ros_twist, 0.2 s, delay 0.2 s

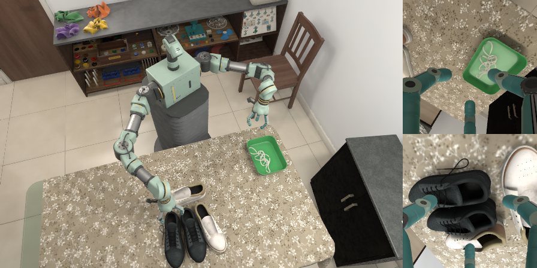R 600 -485 186, 18 -6 -98, -25 96 -10, 106, tips 0 -61 147, 53 31 147, -53 30 147. L 542 197 311, 14 -27 -95, -54 79 -30, 61, tips 0 38 146, 33 -19 146, -33 -19 146. Base. Camera 994 -568 1564, -41 32 -85, 64 77 -1

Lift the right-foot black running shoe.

right_twist: {linear: {x: 0.000, y: 0.000, z: 0.000}, angular: {x: 0.01, y: 0.00, z: -0.01}}
right_gripper: {position: 0.106}
right_thumb: {thumb_x: 0.000, thumb_y: 0.000, thumb_z: 0.000}
right_index: {index_x: 0.000, index_y: 0.000, index_z: 0.000}
right_middle: {middle_x: 0.000, middle_y: 0.000, middle_z: 0.000}
left_twist: {linear: {x: 0.000, y: 0.000, z: 0.000}, angular: {x: 0.00, y: 0.00, z: 0.00}}
left_gripper: {position: 0.061}
left_thumb: {thumb_x: 0.000, thumb_y: 0.000, thumb_z: 0.000}
left_index: {index_x: 0.000, index_y: 0.000, index_z: 0.000}
left_middle: {middle_x: 0.000, middle_y: 0.000, middle_z: 0.000}
cmd_vel: {linear: {x: 0.000, y: 0.000}, angular: {z: 0.00}}
